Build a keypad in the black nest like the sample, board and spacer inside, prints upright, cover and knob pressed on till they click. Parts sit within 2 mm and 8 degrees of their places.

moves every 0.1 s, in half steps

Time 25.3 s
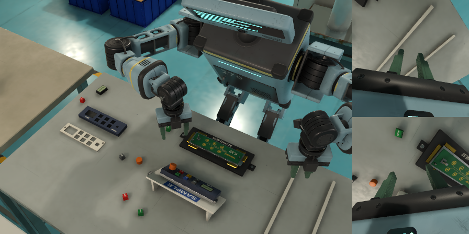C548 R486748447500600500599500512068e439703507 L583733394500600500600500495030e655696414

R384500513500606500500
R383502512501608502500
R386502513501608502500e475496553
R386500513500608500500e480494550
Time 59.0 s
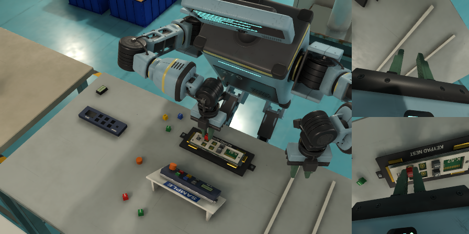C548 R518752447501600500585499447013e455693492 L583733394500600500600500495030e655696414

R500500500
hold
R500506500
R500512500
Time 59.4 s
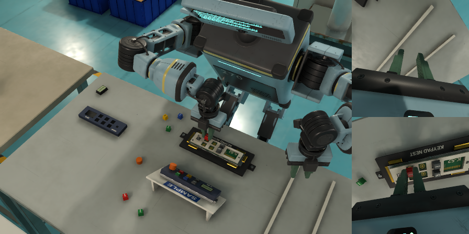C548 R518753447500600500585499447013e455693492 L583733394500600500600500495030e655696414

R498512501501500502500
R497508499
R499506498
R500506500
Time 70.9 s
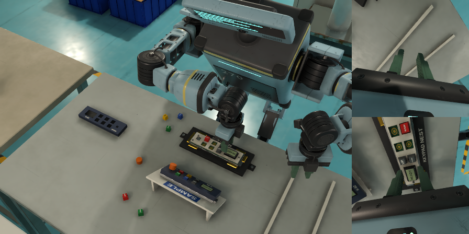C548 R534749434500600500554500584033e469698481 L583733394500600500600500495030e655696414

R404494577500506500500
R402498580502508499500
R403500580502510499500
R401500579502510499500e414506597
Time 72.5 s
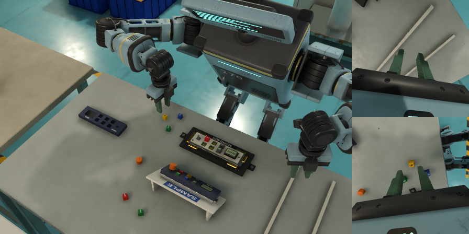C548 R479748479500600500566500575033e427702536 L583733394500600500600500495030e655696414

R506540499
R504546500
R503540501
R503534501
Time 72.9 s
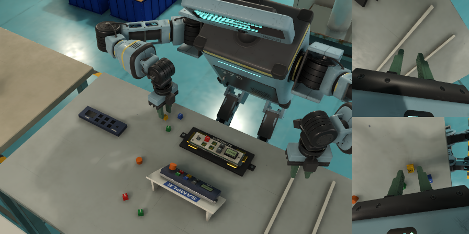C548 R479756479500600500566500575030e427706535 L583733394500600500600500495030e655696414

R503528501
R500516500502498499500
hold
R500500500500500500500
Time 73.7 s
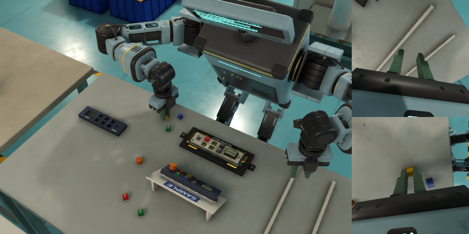C548 R480760479501600501566499575013e427708535 L583733394500600500600500495030e655696414

hold
R500496500
R500478500500498500495
R506458495500492500500e504472491
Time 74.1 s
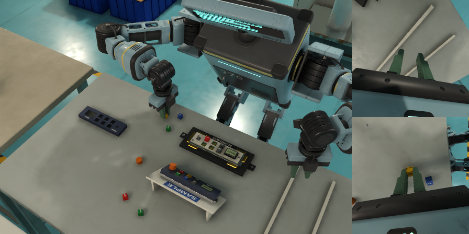C548 R479758479501600501565499576013e427708535 L583733394500600500600500495030e655696414

R530450476500466500500
R555452454500438500500
R572466439500418500500
R581480435498408501500e546490394
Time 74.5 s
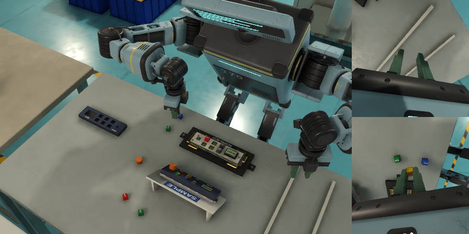C548 R492748469500600501521499598013e432702520 L583733394500600500600500495030e655696414

R583490434498402501500e554494397
R581492435499402498500e557496409
R581494435499404498500e564502414
R583496434497404499500e571506418
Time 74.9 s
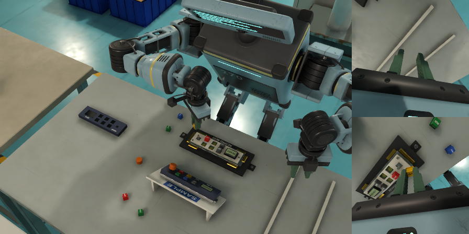C548 R511747454500600500449499586013e446701499 L583733394500600500600500495030e655696414

R583500434499412498500e574502425
R577506439499426498500
R550522462497454499500
R521534483497480499500
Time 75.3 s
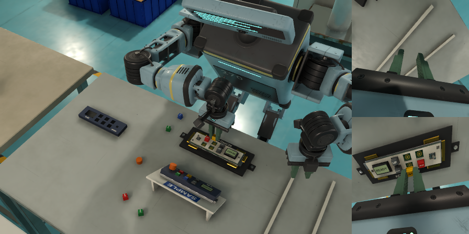C548 R524749443500600500416500555013e460703486 L583733394500600500600500495030e655696414

R503528496
hold
R498500501500500500500
hold
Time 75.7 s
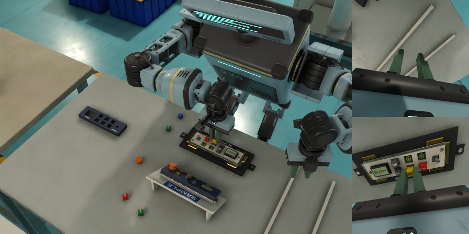C548 R524752443501600500415501553013e460705485 L583733394500600500600500495030e655696414

R498500501
R497506499
R497512499501500502500
R498512501
R501508502
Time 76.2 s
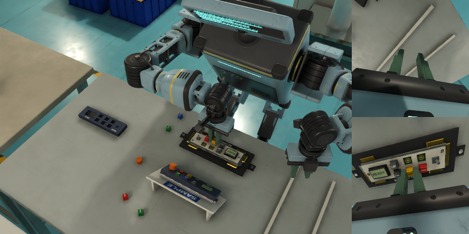C548 R524754443500600500415500553013e460706485 L583733394500600500600500495030e655696414

R500506500
R500506500
R500506500
R500506500
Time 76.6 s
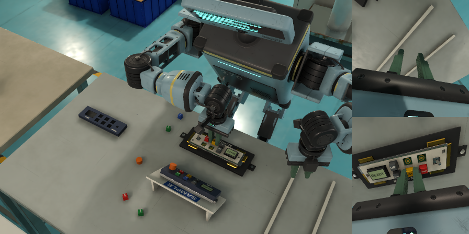C548 R524755443500600500415500553013e460707485 L583733394500600500600500495030e655696414

hold
hold
R500502500500500500510
R500502500500500500507
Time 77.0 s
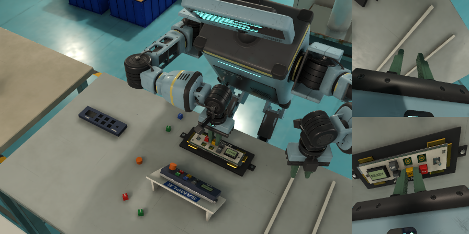C548 R524755443500600500415500553014e460707485 L583733394500600500600500495030e655696414

hold
hold
R500488500
R500468500
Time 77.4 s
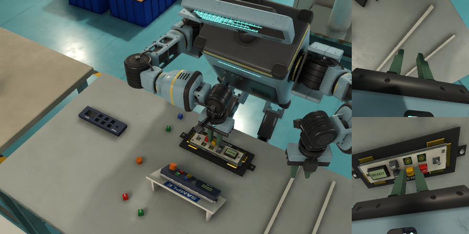C548 R524754443500600500415500553020e460707485 L583733394500600500600500495030e655696414

R491458504500506500500
R475458513500520500500
R448470526500542500500e460478536
R421488539500570500500e436486559
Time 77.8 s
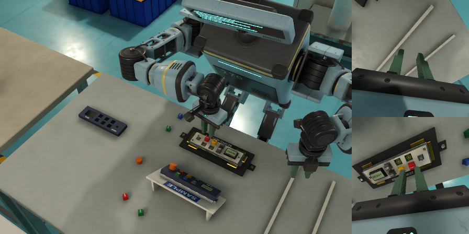C548 R518746446500600500425500567020e455702489 L583733394500600500600500495030e655696414

R408500548500590500500e428494572
R408506548500594500500e431496577
R408506548500596500500
R407504547502594499500
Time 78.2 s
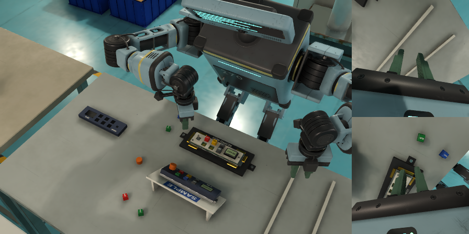C548 R495747458500600499495501600020e440701507 L583733394500600500600500495030e655696414

R416506542502580499500
R435506535503556501500
R458504523501532502500
R482502509501514502500
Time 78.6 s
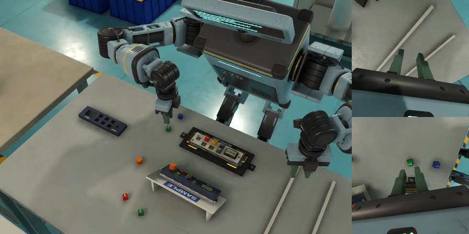C548 R483748464500600500531500595020e432703521 L583733394500600500600500495030e655696414

hold
hold
R500498500
hold
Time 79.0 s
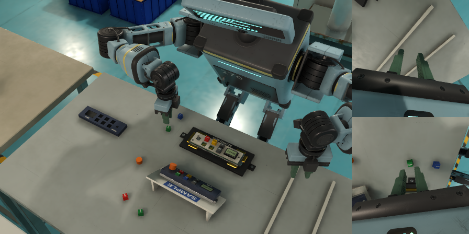C548 R483748465500600500532500595020e432703521 L583733394500600500600500495030e655696414

hold
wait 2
R500520500499500498510e499504503
R500540500499498498500
R500544500
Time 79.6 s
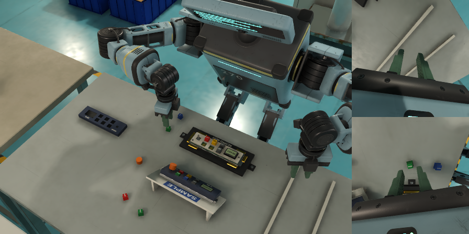C548 R483751465500600500532500595029e432704522 L583733394500600500600500495030e655696414

R499540498
R501534497
R500528500
R501516502
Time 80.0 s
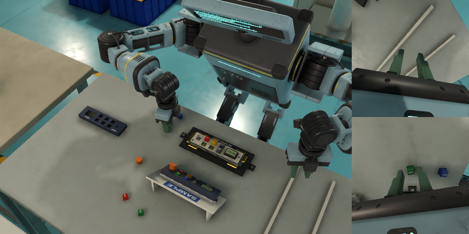C548 R483760464500600500531500595030e431708521 L583733394500600500600500495030e655696414

hold
R500500500
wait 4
R499502498
hold
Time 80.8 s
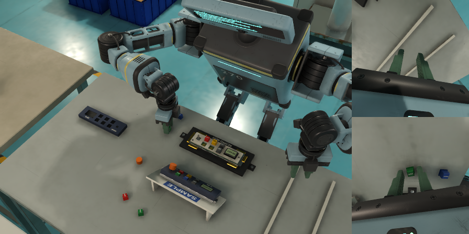C548 R483761464500600500532500595030e431709522 L583733394500600500600500495030e655696414

hold
hold
R500500500500500500479
hold
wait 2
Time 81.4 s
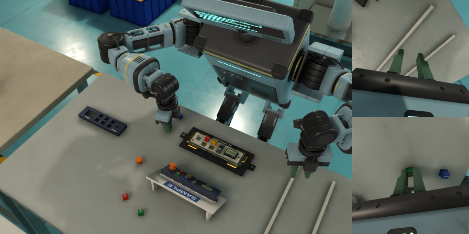C548 R483761464500600500532500595013e431709522 L583733394500600500600500495030e655696414

hold
hold
R502486499500502500495
R502464499500506500500
R512446492500530500500
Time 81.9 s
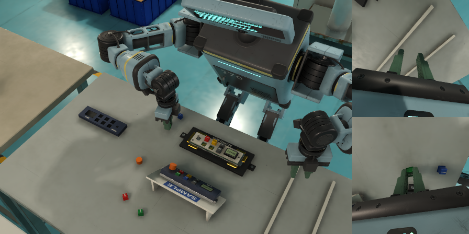C548 R483757464501600500534500594013e431707521 L583733394500600500600500495030e655696414

R529436481500564500500e516454470
R545442469500590500500e530448453
R556462461500598500500e537460444
R563480460500602500500e541472439
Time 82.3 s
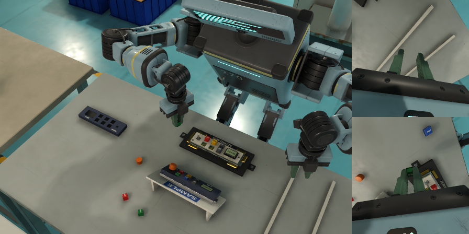C548 R494745457500600500586500550013e437698512 L583733394500600500600500495030e655697414

R562488458500604500500e545470442
R564494457500604500500
R567496455498604501500
R567504455498596501500
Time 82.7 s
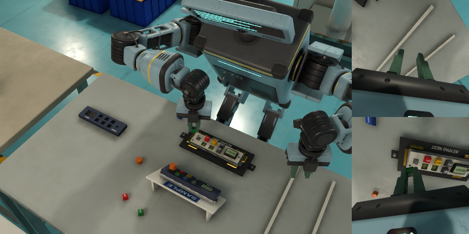C548 R506744449500600500599500485013e448692499 L583733394500600500600500495030e655696414

R558516460500578500500e549486455
R540530473500550500500
R517542489497522499500
R504538498
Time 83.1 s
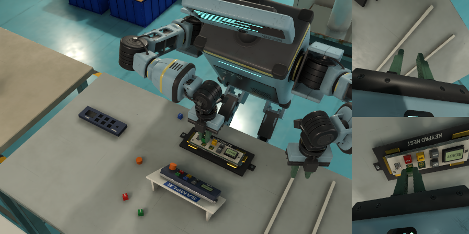C548 R515750442499600500585500447013e456692491 L583733394500600500600500495030e655696414

R498518501
hold
hold
hold
R501506502503500501500
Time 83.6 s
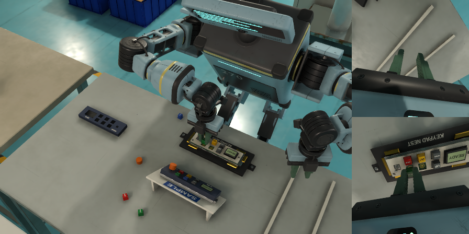C548 R515752443500600499585500447013e455694491 L583733394500600500600500495030e655696414

R501510502
R500512500502500499500
R497508499
R497506499
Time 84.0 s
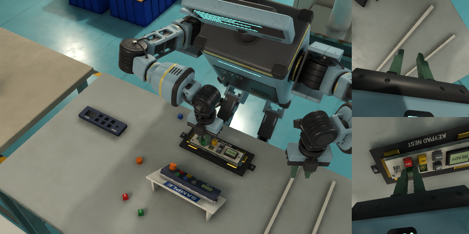C548 R515754443500600501585500447013e455695491 L583733394500600500600500495030e655696414

R500504500
R502506499
R503506501
hold
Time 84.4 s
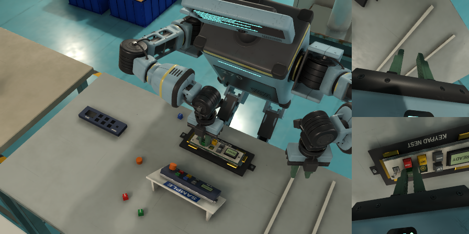C548 R515755443500600501585500447013e455696491 L583733394500600500600500495030e655696414

hold
R500500500500500500510
R500500500500500500507
hold
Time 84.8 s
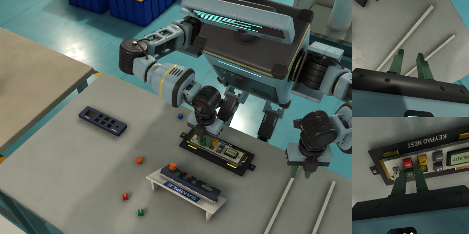C548 R515755443500600500585500447020e455696491 L583733394500600500600500495030e655696414

hold
R500498500
R500478500
R499458503500498500500
R489456519500482500500
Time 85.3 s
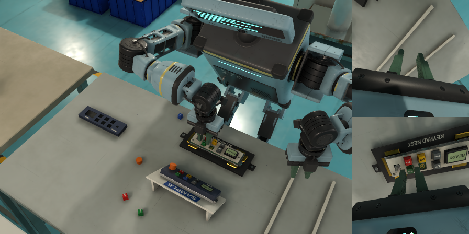C548 R515751443500600500585500447020e455693491 L583733394500600500600500495030e655696414

R476464541500460500500
R464480563500432500500e454496547
R455494576500408500500e445506559
R454502579502400499500e444518562
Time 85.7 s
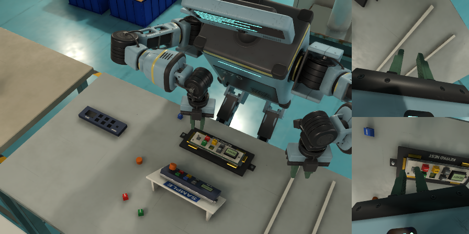C548 R508746455500600500600500493020e446693501 L583733394500600500600500495030e655696414

R458506577502398499500e448524562
R458508577500398500500e453528564
R456506578501404502500e456522569
R461504569501422502500
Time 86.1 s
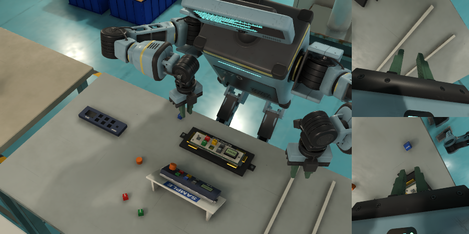C548 R498747472500600499578501563020e435698516 L583733394500600500600500495030e655696414

R470504555502444499500
R484504530502470499500
hold
R500500500
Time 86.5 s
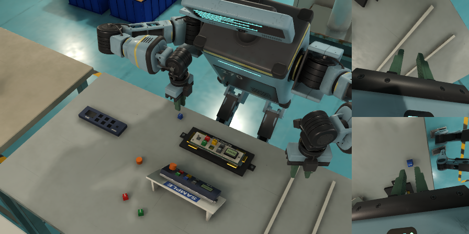C548 R494748480500600500558500582020e431700524 L583733394500600500600500495030e655696414

hold
R500504500500500500510
R499520498
R499538498
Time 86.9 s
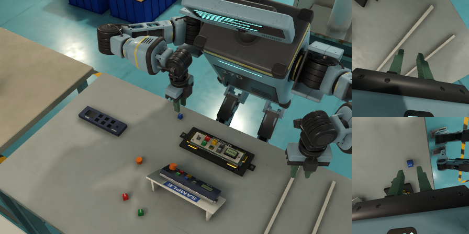C548 R494749480500600500558500582029e431701524 L583733394500600500600500495030e655696414

R499544498
R500540500
R500534500500502500500
R500528500
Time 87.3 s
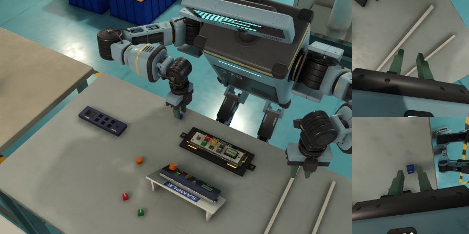C548 R494758480500600500558500581030e431707523 L583733394500600500600500495030e655696414

R500516500
hold
hold
R501500502500500500479
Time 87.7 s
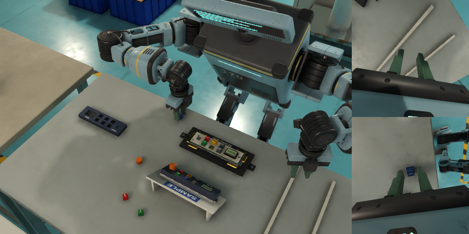C548 R494760480500600500559500581030e431708523 L583733394500600500600500495030e655696414

hold
R500500500
hold
R500494500
